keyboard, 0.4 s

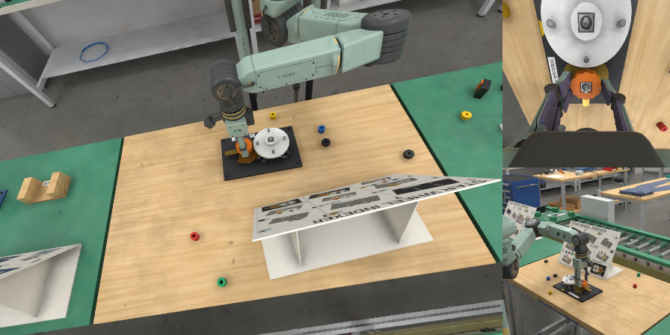R -111 605 425, -1 100 0, 12 0 -99, 51. Base. Camera 674, -12 86 49, 99 14 0

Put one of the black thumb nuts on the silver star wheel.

> z15
